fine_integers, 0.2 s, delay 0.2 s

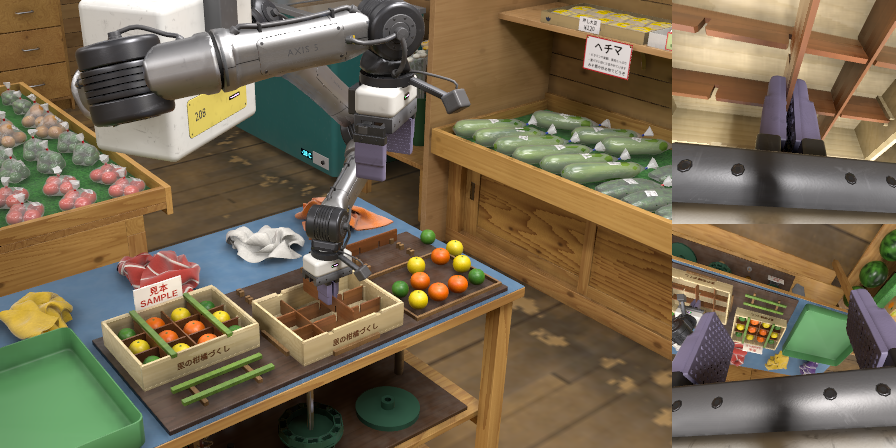R 537 -313 608, 0 0 -100, 0 -100 0, 94. L 250 131 85, 0 0 -100, -50 -87 0, 3. Base. Camera 901 -1306 1019, -36 82 -44, 92 40 0
53670,-31299,60818,31413,0,6,9400,25003,13054,8484,-30318,8133,27,312,0,0,0

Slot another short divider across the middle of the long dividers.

53672,-31298,60819,31417,-4,6,9400,24981,13017,6507,-30316,8128,28,15,-5,-20,1
